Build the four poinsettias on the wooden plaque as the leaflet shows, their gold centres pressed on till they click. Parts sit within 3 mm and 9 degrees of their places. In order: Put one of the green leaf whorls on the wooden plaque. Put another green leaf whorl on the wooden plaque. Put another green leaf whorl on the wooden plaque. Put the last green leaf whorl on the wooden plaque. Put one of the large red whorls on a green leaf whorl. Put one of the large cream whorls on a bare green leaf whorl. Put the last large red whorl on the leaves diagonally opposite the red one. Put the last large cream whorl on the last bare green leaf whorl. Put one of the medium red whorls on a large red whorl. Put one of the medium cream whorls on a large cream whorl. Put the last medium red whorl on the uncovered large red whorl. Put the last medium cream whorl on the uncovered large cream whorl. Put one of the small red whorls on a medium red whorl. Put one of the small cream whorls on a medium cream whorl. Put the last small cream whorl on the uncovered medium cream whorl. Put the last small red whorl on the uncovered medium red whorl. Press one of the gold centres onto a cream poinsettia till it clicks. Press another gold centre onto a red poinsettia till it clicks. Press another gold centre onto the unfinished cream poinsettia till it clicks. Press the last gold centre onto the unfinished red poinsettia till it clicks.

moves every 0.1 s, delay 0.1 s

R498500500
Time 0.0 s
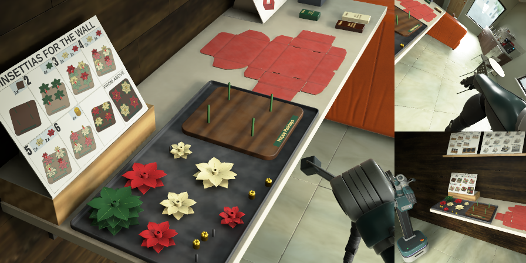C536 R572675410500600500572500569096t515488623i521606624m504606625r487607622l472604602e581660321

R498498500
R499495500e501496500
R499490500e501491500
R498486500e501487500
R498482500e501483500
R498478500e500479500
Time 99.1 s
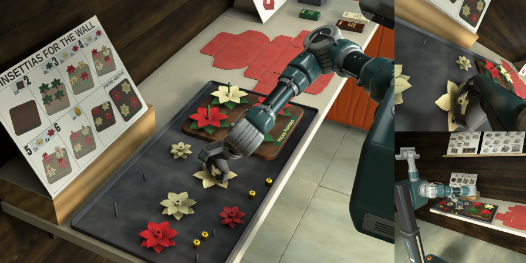C536 R510735520500600500451500587008t517528607i519558608m506543574r490540566l479539559e581654548

Rt501508497i501493496l501500497
Rm501500497r500500497
R501497499t500505497m501500497r500500497l501501497
R501491499m500500497
R500481499m500500497r500500497l500500498
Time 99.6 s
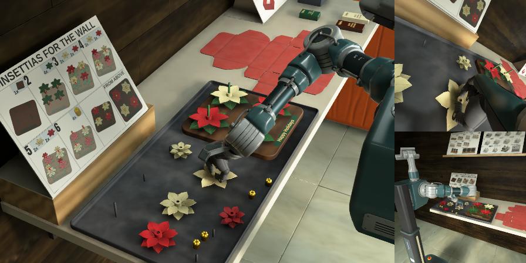C536 R510734520500600500450500587005t519532607i518559608m507544569r490540561l479540555e581654548

R500471498t499504497m500500497r500501497l500500498
R502465501e508481505
R505463506m500500497r500501498l500501498
R512467516500500499500
R520473525
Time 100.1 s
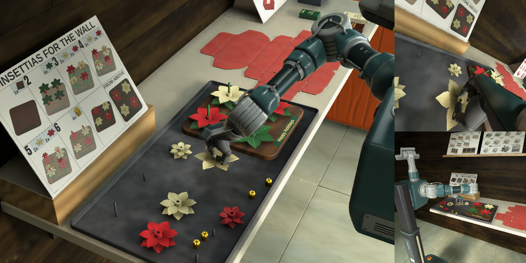C536 R511719522500600500450500587005t519532607i518559608m507544565r490541558l479541552e584647550

R525479533500499500500m500501499r500501499l500501499
R527485537500498500500e552489506
R528490538
R528493537t498504497r499501499
R529496538500499500500
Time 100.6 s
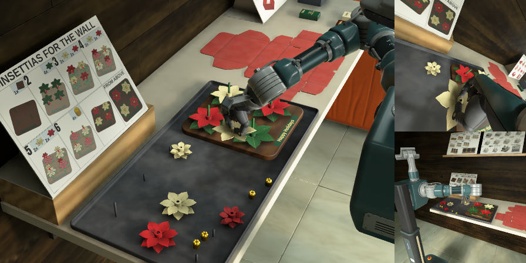C536 R525710540500600500449500586005t519532607i518559608m507545563r490542557l478542551e608641554

R529497539
R527499535
R521502527
R514505518
R507507509
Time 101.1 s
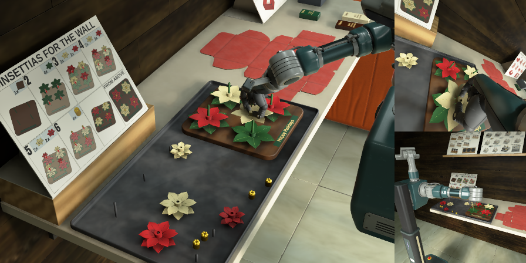C536 R537710558500600500448500585005t518532607i518559608m507545563r490543556l478542551e630642551

R503506503
hold
hold
R501499498500499500500
hold
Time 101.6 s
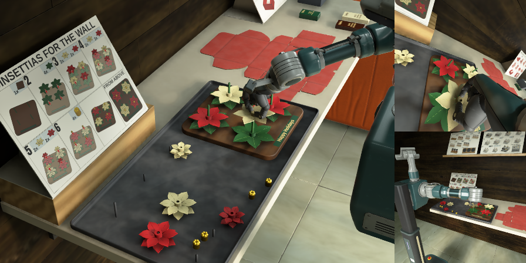C536 R538712560500600500448500585005t518532607i518559608m507545563r490543556l478542551e632642550

hold
hold
R500501499500499500500
R499503498500498500500
R499505498500497500500
R500505498500497500500
